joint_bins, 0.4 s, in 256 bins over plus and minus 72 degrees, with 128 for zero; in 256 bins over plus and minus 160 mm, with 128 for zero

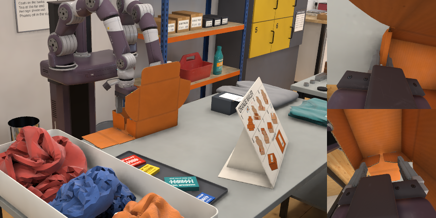R joints -9 26 29 100 0 25 -76, 423 -130 90, 0 0 -100, 100 -8 0, 88. L joints -16 9 80 65 -47 6 57, 465 92 28, 38 -3 -93, -8 -100 0, 14. Torso joints 715. Base. Camera 1691 -1250 731, -64 68 -34, 72 69 3

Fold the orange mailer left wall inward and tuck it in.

128 128 128 128 128 128 128 226 128 128 128 128 128 128 128 32 128 128 128 128
